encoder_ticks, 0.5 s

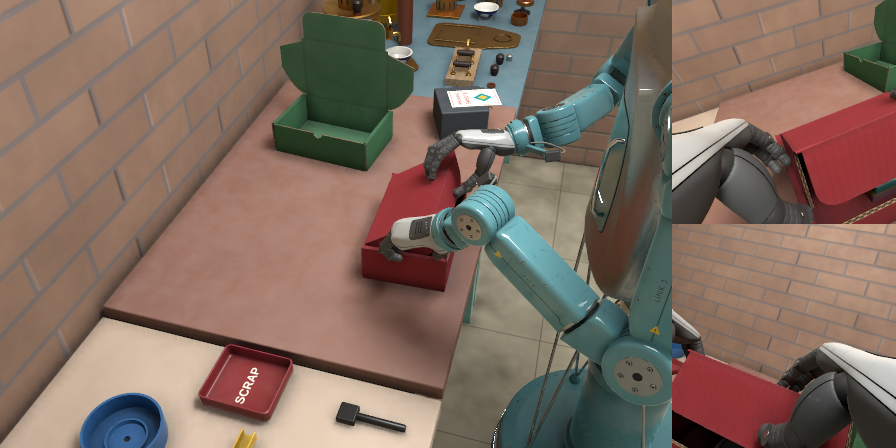R joints 15 36 -61 130 -36 -51 88, 397 -30 133, 46 50 -73, 85 0 53, 42, tips 16 20 124, 21 75 125, 4 78 125. L joints 2 13 -16 129 14 -77 38, 412 118 87, 2 -43 -90, -99 -10 3, 50, tips 16 -15 125, 21 -79 126, 4 -79 125. Torso joints 305. Base. Camera 235 942 849, 28 -72 -64, -94 -33 -5
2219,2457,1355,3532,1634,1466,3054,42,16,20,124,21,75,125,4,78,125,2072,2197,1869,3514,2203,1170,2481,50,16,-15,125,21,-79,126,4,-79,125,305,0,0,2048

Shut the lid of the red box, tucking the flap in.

2167,2452,1372,3475,1488,1556,3131,40,17,21,124,21,75,125,4,75,125,2064,2196,1866,3508,2195,1185,2479,51,10,-14,124,21,-79,126,4,-79,126,304,0,0,2048
